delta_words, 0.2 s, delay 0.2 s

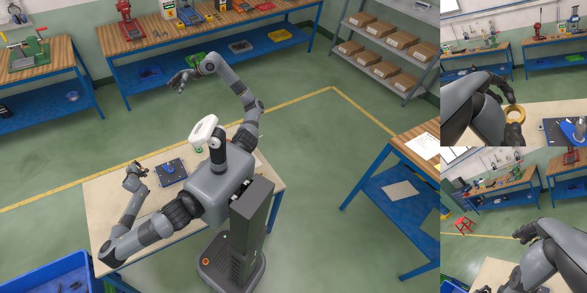R -255 776 1023, -63 52 -58, -54 24 81, 96, tips 17 -13 122, 29 106 123, 6 107 125, -18 107 121. L -493 1181 804, 22 86 46, 70 20 -69, 18, tips 17 -22 108, 26 -69 109, 6 -45 64, -14 -43 57. Base. Camera 1415, -3 77 63, 100 4 0

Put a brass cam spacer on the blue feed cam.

R right 0 tipaway 0 L right 51 down 50 away 73 tipnear 6 cw 10 tipright 7 close 15t501493498i499508497m500500500r500500500 B500500500
